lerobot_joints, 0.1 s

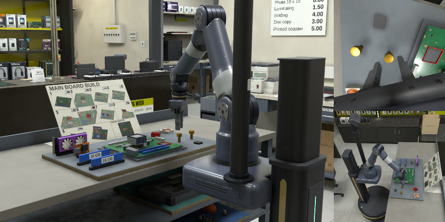R joints 20 37 89 0 53 -50, 481 -153 89, 0 1 -100, -50 87 0, 38. Torso joints 533. Base. Camera -766 1138 469, 71 -69 -17, -70 -72 0
{"j1.pos": 20.2, "j2.pos": 37.1, "j3.pos": 89.5, "j4.pos": 0.4, "j5.pos": 53.4, "j6.pos": -50.4, "grip.pos": 34, "t1.pos": 532.9, "forward.pos": 0.0, "left.pos": 0.0, "turn_left.pos": 0.0}

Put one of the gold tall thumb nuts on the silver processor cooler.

{"j1.pos": 20.2, "j2.pos": 37.3, "j3.pos": 89.5, "j4.pos": 0.4, "j5.pos": 53.1, "j6.pos": -50.4, "grip.pos": 34, "t1.pos": 532.9, "forward.pos": 0.0, "left.pos": 0.0, "turn_left.pos": 0.0}
